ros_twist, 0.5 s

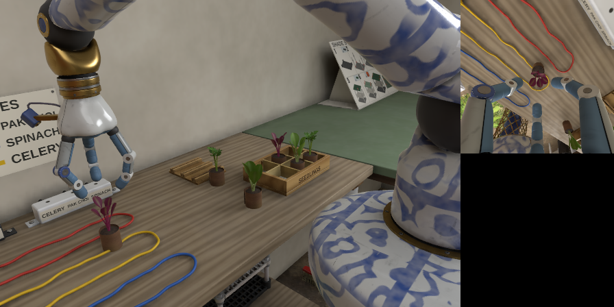R 512 290 936, 1 1 -100, 23 -97 0, 54, tips 0 -35 147, 30 17 147, -30 17 147. Base. Camera -25 502 1186, 66 -65 -37, -71 -70 -5

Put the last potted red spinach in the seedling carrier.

twist: {linear: {x: 0.011, y: 0.004, z: -0.100}, angular: {x: 0.01, y: 0.02, z: -0.02}}
gripper: {position: 0.054}
thumb: {thumb_x: 0.000, thumb_y: 0.000, thumb_z: 0.000}
index: {index_x: 0.000, index_y: 0.000, index_z: 0.000}
middle: {middle_x: 0.000, middle_y: 0.000, middle_z: 0.000}
cmd_vel: {linear: {x: 0.000, y: 0.000}, angular: {z: 0.000}}
